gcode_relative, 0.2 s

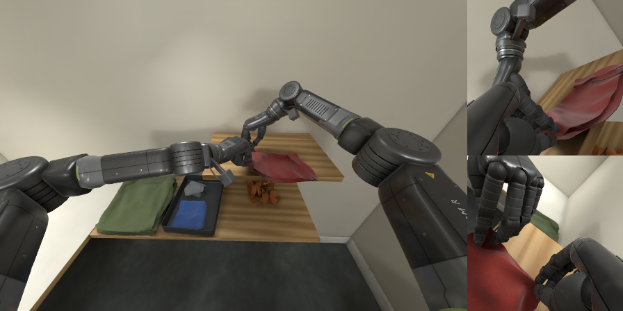R 591 -66 388, 0 11 -99, 2 99 11, 0, tips 17 45 123, 21 58 126, 4 53 124, -13 49 121, -28 51 109. L 489 -43 391, 38 -38 -84, -59 60 -54, 0, tips 14 -40 125, 24 -50 125, 4 -51 126, -12 -47 122, -27 -49 110. Base. Head 0 35. Camera 82 1 707, 81 0 -58, 0 -100 0

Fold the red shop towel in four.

T1 G91 G1 X4.7 Y0.5 Z20.9 A2.5 B-0.1 C-2.4 S0.0
T2 G91 G1 X4.2 Y-2.9 Z24.4 A2.1 B2.0 C-2.9 S0.0
